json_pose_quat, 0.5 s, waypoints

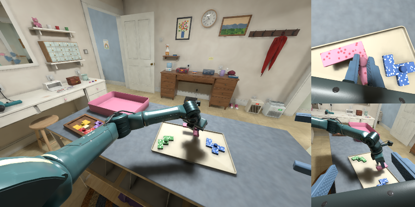R 363 -177 324, 39 88 -28, 88 -28 38, 110. L 623 3 78, 52 -22 -83, -38 -92 0, 16. Base. Camera 113 36 486, 80 35 -48, 40 -92 0
{"right": {"position": [0.363, -0.177, 0.324], "rotation": [0.220, -0.569, -0.560, -0.560], "gripper": 0.110}, "left": {"position": [0.623, 0.003, 0.078], "rotation": [0.058, 0.937, -0.185, 0.289], "gripper": 0.016}, "base": [0.000, 0.000, 0.000]}

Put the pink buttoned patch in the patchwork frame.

{"right": {"position": [0.363, -0.176, 0.324]}, "left": {"position": [0.589, 0.187, 0.135], "rotation": [0.007, 0.957, -0.025, 0.289], "gripper": 0.007}}
